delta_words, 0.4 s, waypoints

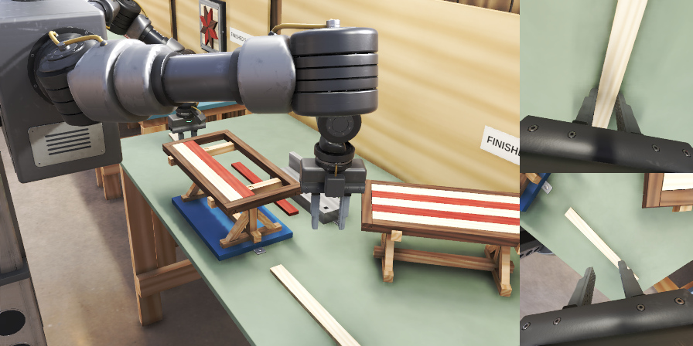R 131 510 795, 0 100 0, 100 0 -1, 38. L -228 698 1521, 0 100 0, -89 0 -45, 29. Base. Camera 714, 0 46 89, 100 -1 0

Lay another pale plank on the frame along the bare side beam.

R right 0 tipaway 0 L right 2 up 33 near 3 tipaway 0 close 27 B500500500
